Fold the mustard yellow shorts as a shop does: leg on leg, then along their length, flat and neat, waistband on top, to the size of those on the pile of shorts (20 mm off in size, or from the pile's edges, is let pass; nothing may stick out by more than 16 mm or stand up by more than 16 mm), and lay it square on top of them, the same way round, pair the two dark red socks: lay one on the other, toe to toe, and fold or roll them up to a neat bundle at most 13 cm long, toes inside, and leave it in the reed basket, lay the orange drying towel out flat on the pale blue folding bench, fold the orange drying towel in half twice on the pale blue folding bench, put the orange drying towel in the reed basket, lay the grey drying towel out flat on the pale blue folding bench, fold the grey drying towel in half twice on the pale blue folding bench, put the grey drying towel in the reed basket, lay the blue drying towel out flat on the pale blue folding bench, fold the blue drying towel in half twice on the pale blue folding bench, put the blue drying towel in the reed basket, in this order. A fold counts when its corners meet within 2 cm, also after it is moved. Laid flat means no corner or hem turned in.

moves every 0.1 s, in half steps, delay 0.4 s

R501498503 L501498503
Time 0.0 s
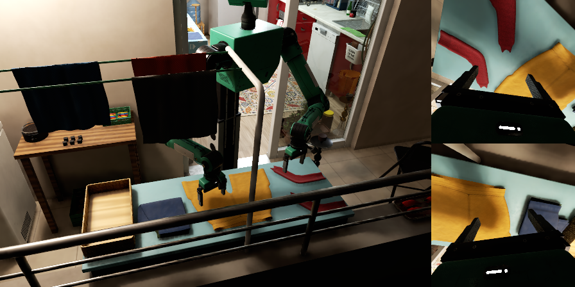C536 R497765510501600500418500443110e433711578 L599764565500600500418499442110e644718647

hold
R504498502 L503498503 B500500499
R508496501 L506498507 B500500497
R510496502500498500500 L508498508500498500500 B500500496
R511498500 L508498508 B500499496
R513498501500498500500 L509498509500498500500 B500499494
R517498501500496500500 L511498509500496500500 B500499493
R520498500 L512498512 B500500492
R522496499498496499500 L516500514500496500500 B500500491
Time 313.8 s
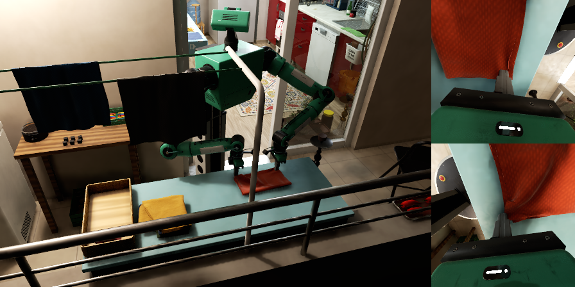C536 R531805598500600500524500403000e440766610 L589804608500600500476500597000e655715665

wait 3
L499502502
L499504502
L499504502
L500504500
L499506502
L499504502
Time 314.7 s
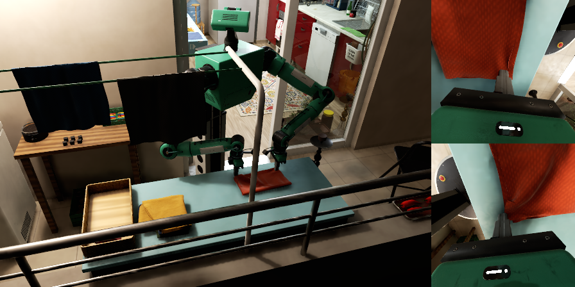C536 R531805598500600500524500403000e439766610 L589804608500600500476500597000e655715665

L499504502
hold
hold
hold
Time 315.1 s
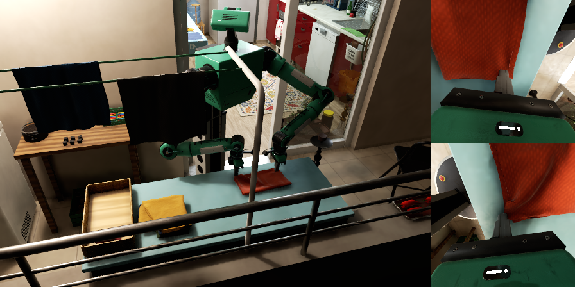C536 R531805598500600500524500403000e439766610 L589805608500600500476500597000e654716665

hold
L499506502
R500500500 L499504502
hold
R499500502
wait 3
R500500500
hold
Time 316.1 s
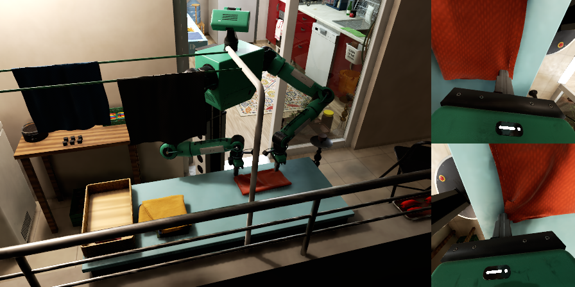C536 R531806598500600500524500403000e440766610 L589805608500600500476500597000e654716665

hold
R499500502
R499502502
R499504502
R498502499
R495500496
R494500493
R494500493
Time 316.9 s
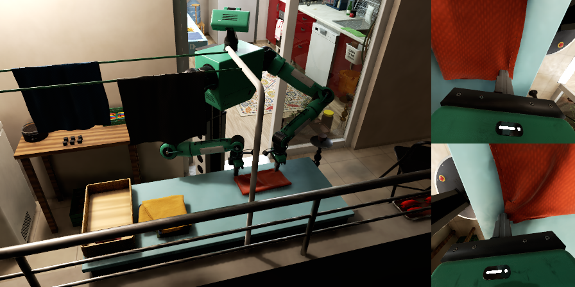C536 R531806598500600500524500403000e439766610 L589805608500600500476500597000e654716665

R494500493
R494500493
R494500493
R495500496
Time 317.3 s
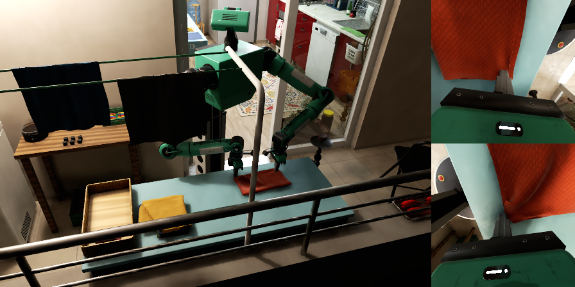C536 R530806597500600500524500403000e439766610 L589805608500600500476500597000e654716665

R496500498
R498500499
hold
hold
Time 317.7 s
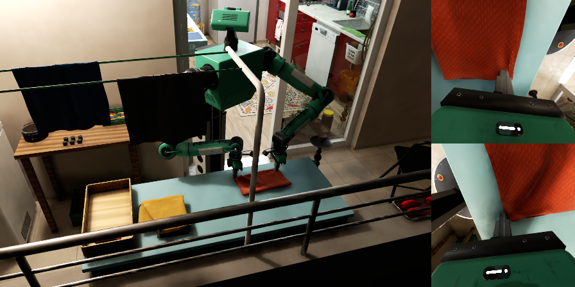C536 R529806595500600500524500403000e438765609 L589805608500600500476500597000e654716665

R499492502 L499498502
R499482502499500502514 L499490502500500500512
R501474498497498501500 L498482504497500501500
R503470497496498498529 L498476504496500500522
R506470492495500498500 L497474507495500498500
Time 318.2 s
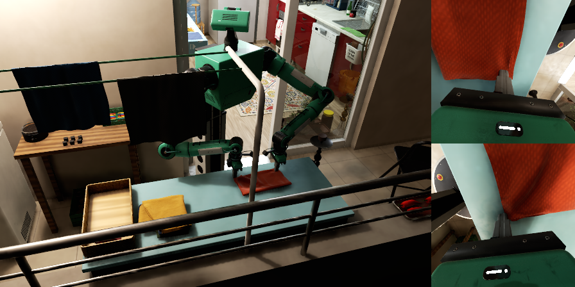C536 R529806595500600500524500403000e437765609 L589805608500600500476500597000e654716665

R507474484495500498509 L496476509495500498508
R505480485496500500500 L496482509496500500500
R505488489 L498488505496500500500
R503494497498500499500
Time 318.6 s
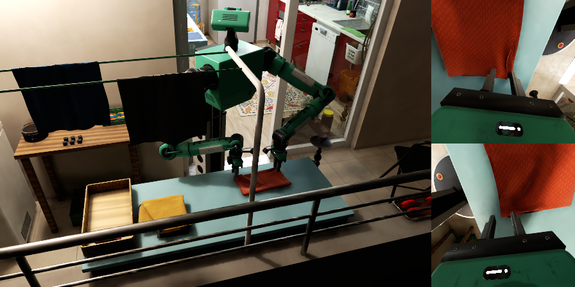C536 R529801594500600498525498403037e439765607 L589801609500600498476502597033e656714665

hold
hold
hold
hold
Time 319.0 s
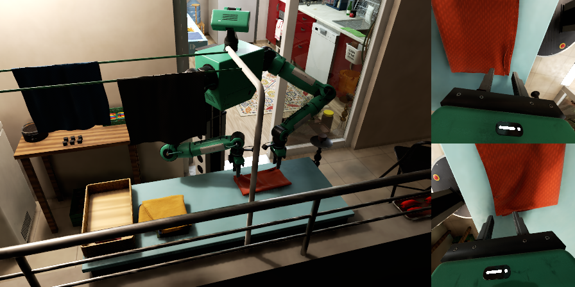C536 R531797591501600495525495403044e441766605 L588798610501600495476505597040e657713667

L500498496503500499497
L503500488504500500490
L505506483506500501500
L505514483508500501500
L502520490
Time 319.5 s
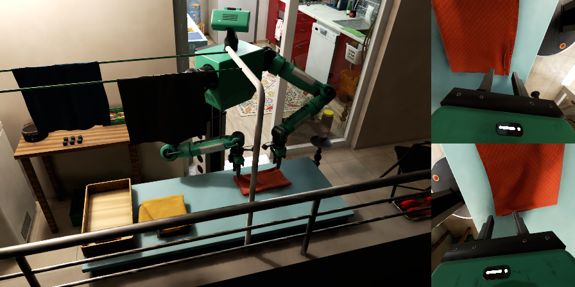C536 R531797591501600495525495403044e441766605 L588798610501600495476505597040e657713667

L498524499
R499498502 L498520504
L501514503
hold
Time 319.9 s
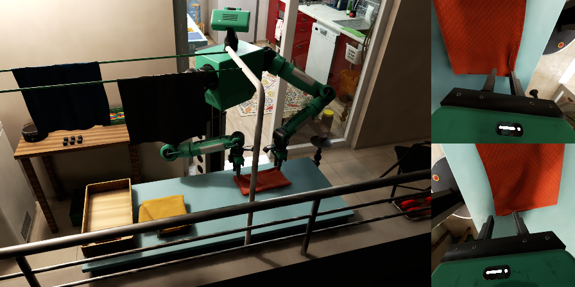C536 R531797591501600495525495403044e441766605 L589799607501600500476501597030e655713664

L499500502
hold
hold
hold
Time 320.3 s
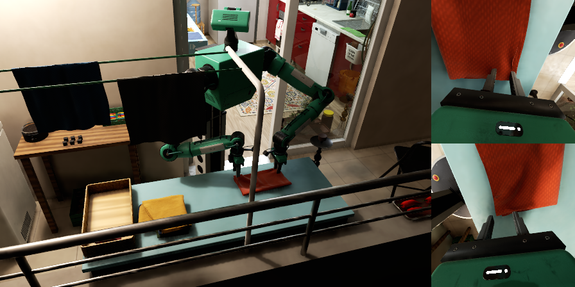C536 R531797591501600495525495403044e441766605 L589804606500600500476500597030e654716664

L499500502
L499502502
L499502502
L500502500
L500502500
L499502502
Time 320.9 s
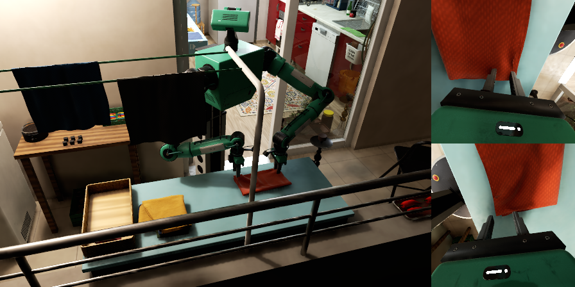C536 R531797591501600495525495403044e441766605 L589804606500600500476500597030e654716664

hold
hold
L499502502500500500494
L498502504
L498500505500500500490
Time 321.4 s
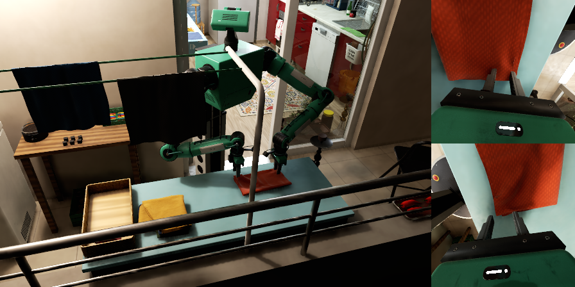C536 R531797591501600495525495403044e441766605 L589805606501600500476500597030e654716664

L499502508
L499502508500500500496
L498502510
hold
hold
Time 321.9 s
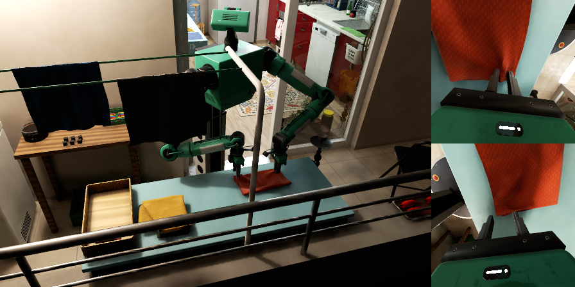C536 R531797591501600495525495403044e441766605 L589805607501600500476500597019e654716664

hold
L498484505497500501510
L498472510496500500524
L496466514494500499500
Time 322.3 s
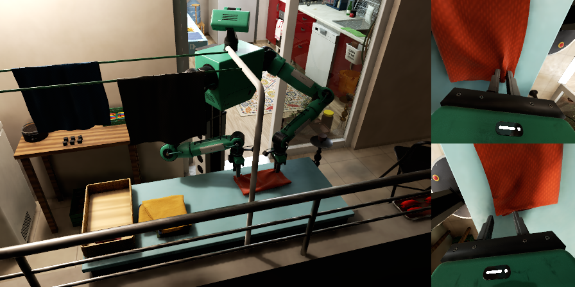C536 R531797591501600495525495403044e441766605 L589805608501600500476500597015e654716664

L493468516494500499500
L495480511
L498494505498500499500
hold
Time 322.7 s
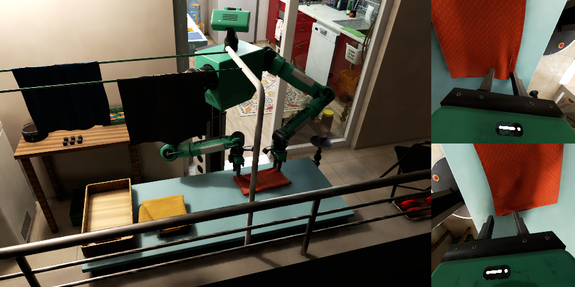C536 R531797591501600495525495403044e441766605 L589801609500600498476502597040e655715666

hold
hold
hold
hold
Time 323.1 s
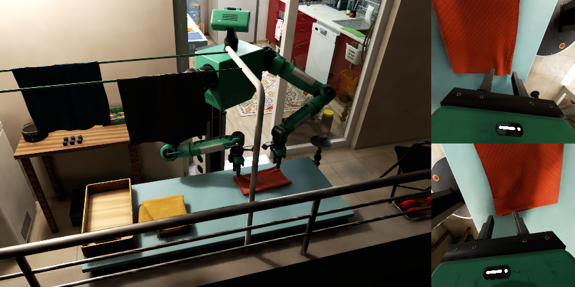C536 R531797591501600495525495403044e441766605 L588798611501600495476505597040e657714668

L497500501
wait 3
R500504500498500499503 L497500501498500499500
R503510497498500499506 L494504499498500499504
R503518497498502499500 L494508499496500498500
R503522497 L496514500496500498500
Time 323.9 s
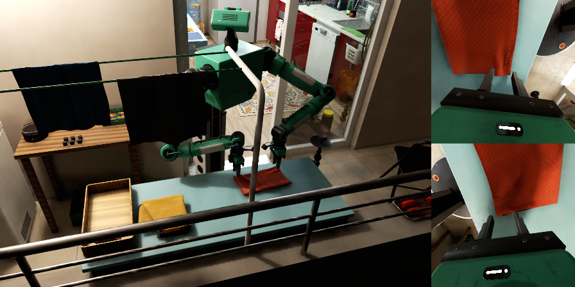C536 R531797591501600495525495403044e441766605 L588798611501600495476505597040e657714668

R500524500498500499500 L497518501496500498500
R499522502 L497520501
R499516502 L498516504
R500508500 L499510502
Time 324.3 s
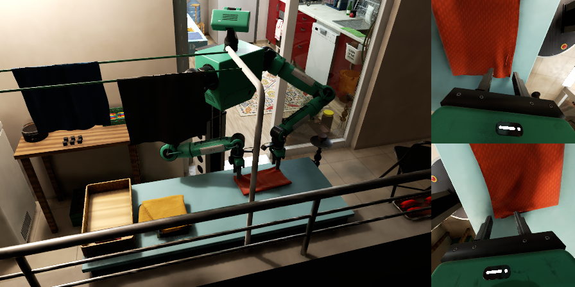C536 R532801590501600494524494403050e440766605 L587800610502600493476507597044e656716668

R499504502 L499504502
R499500502
hold
hold
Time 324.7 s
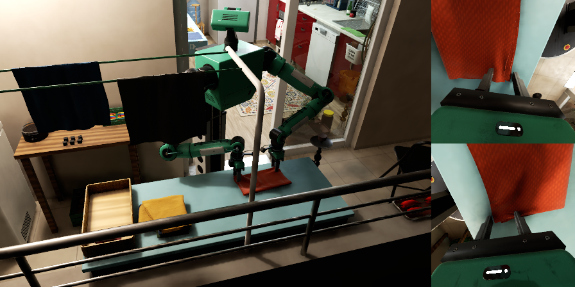C536 R532805590502600493524493403050e440765606 L587804610502600492476508597044e655717668

hold
R499500502 L500500500
R499502502 L500502500
R499504502 L499504502
R499504502 L499504502
hold
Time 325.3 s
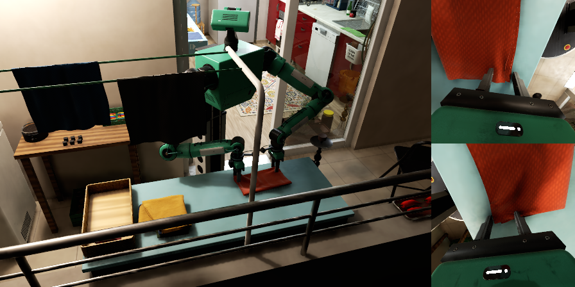C536 R532805590502600493524493403050e439765606 L587804610502600492476508597044e655718668

R500502500 L499502502
L499504502
hold
R499500502 L499504502
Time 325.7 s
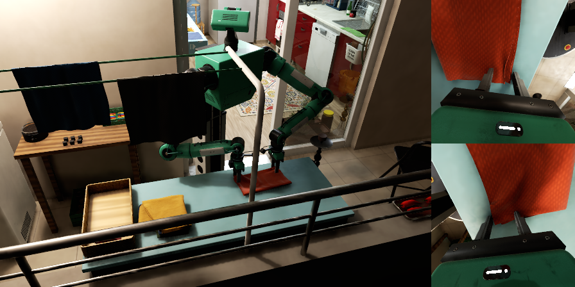C536 R532806590502600493524493403050e439765606 L587805610502600492476508597043e655718668

hold
hold
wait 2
R500500500
R500502500 L499502502
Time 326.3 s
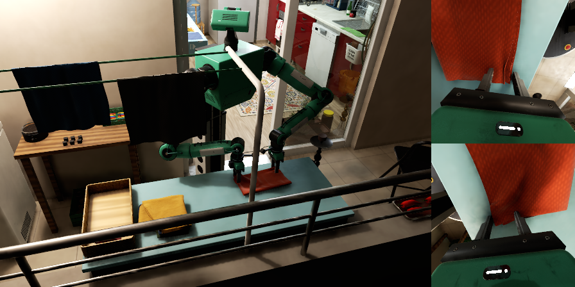C536 R532806590502600493524493403050e439765606 L587805610502600492476508597043e655718668

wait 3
R498502499498500499495 L500502500500500500495
R499502497 L501502498
R500502496498500499495 L500502496497500501496
R501502494 L500502496496500500500
R501502492496500500492 L502502496496500498495
R502502490494500499500 L502502496
R501502492495500498495 L502502496496500498496
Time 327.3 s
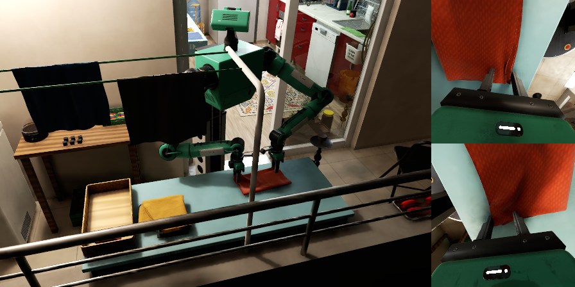C536 R532807590502600493524493403045e439765606 L587805610503600493476508597039e654718667

R501502492 L500502496496500500500
R501502492496500500494 L500502496496500500495
R501502492494500499500 L502502495496500498500
R501502492495502498495 L502502496496500498496
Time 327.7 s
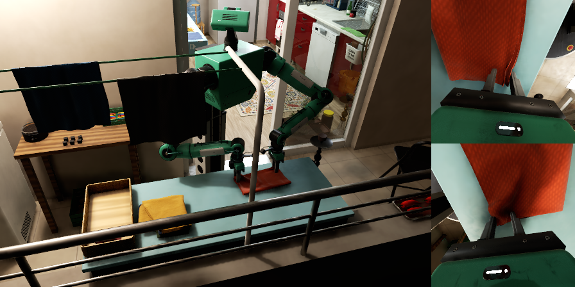C536 R532806589502600491524491403033e439765605 L587805609503600491476510597030e654718668

R501502494 L502502496
R501502494496500498494 L502502496498498499495
R501500492 L501502494
R500502491500500500493 L501502494500500500493
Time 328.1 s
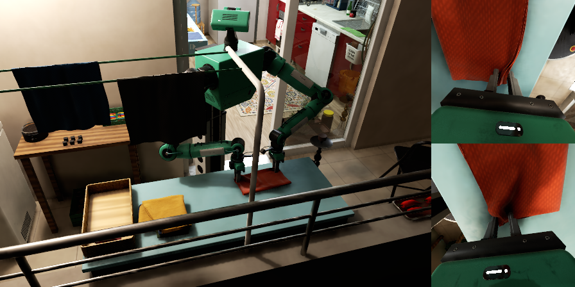C536 R532806588503599489524488404023e439765605 L588805608503599488476513596021e654719668

R500502491500500500493 L501502492500500500493
R501500494 L503502493500500500500
R499502497
R498502499
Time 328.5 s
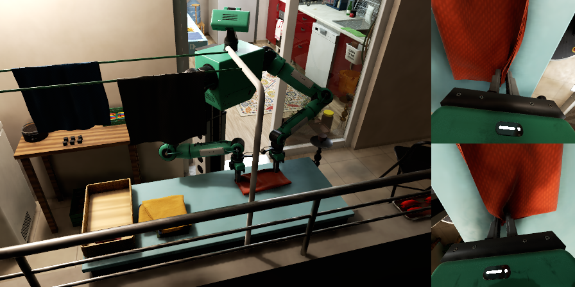C536 R533806586504599487524486404013e439765604 L588805607504599486475514596013e654719668

R497502501499500502490
hold
hold
R497488501496498498500 L500490500496496498500
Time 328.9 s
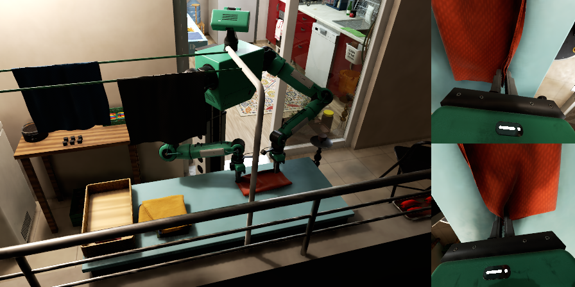C536 R533806584504599487524486404006e439765603 L588805605504599487476514596009e654719667

R498474499493494497500 L501476498490494498500
R500458496488488497500 L502462495486490496500
R501446494485488495500 L504450491483488495500
R501446492479492493500 L504448486479492493500
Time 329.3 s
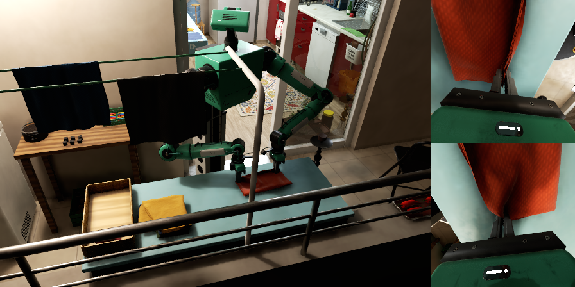C536 R533806584503599486524486404005e440765603 L588805605504599486476514596008e654719667

R503452488476494494500 L507454484477496492500
R510456487473498492500 L513456482474500490500
R515458485472504490500 L518458479472502490500
R519460487472506490500 L521460477472504490500
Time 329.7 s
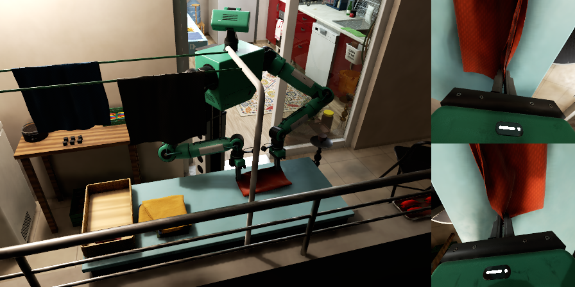C536 R533798583508597478530477407005e438764600 L589798604507597477470524592005e656718670

R522462486470504489500 L525462474471506491500
R523466484469504491500 L527464473471506491500e514486524
R525468483471506491500 L530466472471506491500e512486523
R527470484471508491500 L530470472471506491500
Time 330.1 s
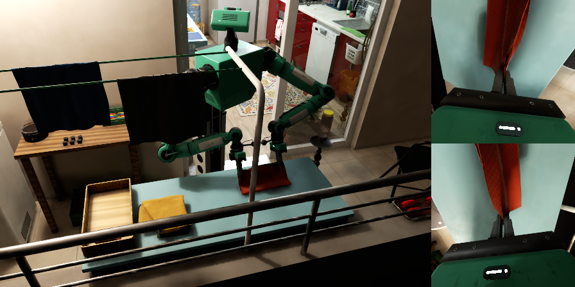C536 R535788580513591460529458414005e438763598 L591788599514590459471543586005e658716673

R530470483471508491500 L535472472471508491500
R533472484471508491500 L538472469471508491500
R535476485473508492500 L540474470473506492500
R526482490478506495500 L531482479478504495500
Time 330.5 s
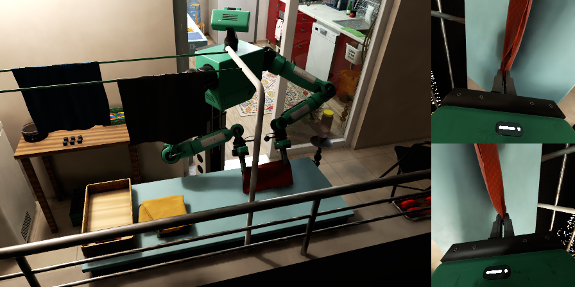C536 R541781576517578440522438425005e443765598 L597780593517578440478562575005e661713678

R516488494486502496500 L519488487486504496500
R505494498
R500498500498500499500
L498498499498500499500
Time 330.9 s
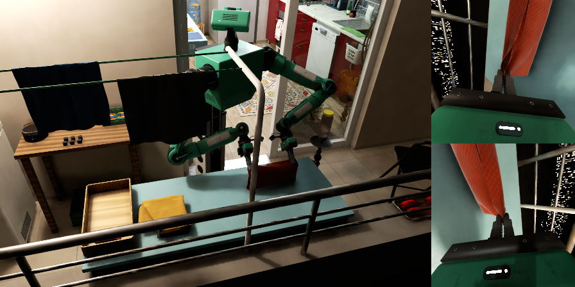C536 R548775572517563424514422439004e451767598 L606775586518563424486578561005e663712686

hold
hold
hold
hold
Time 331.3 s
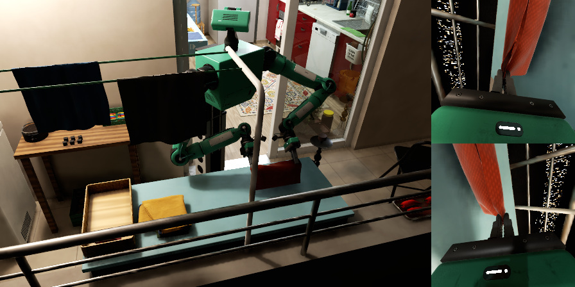C536 R551773571517558420512418444004e453768598 L608773584517558420488582557005e663712688

hold
hold
hold
hold
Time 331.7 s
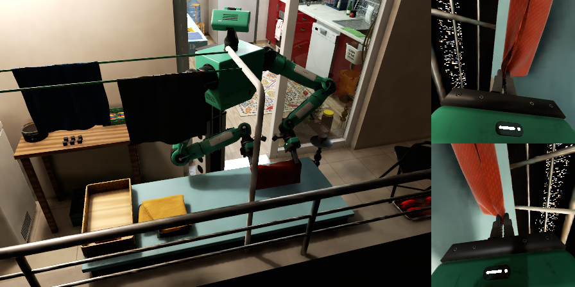C536 R551773571517558420512418444004e453768598 L609773584517557420488582556005e663713688

hold
hold
hold
hold
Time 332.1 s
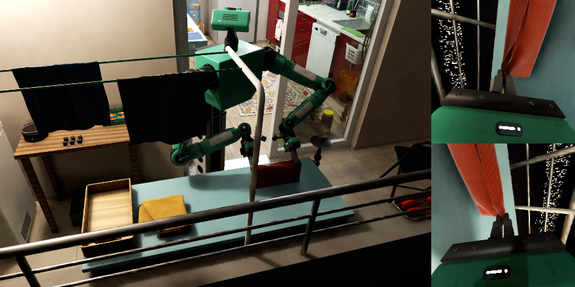C536 R551773571517558420512418444004e453768598 L609773584517557420488582556005e663713688

hold
hold
hold
hold
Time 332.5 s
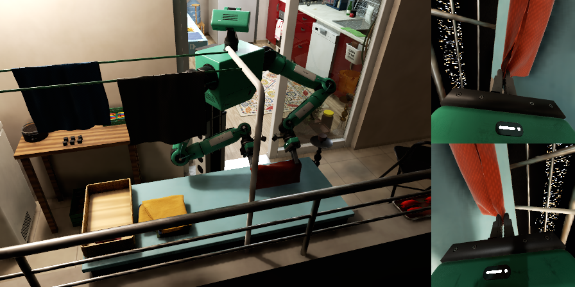C536 R551773571517558420512418444004e453768598 L609773584517557420488582556005e663713688

hold
Le491528520
Le479554541
Le473562547
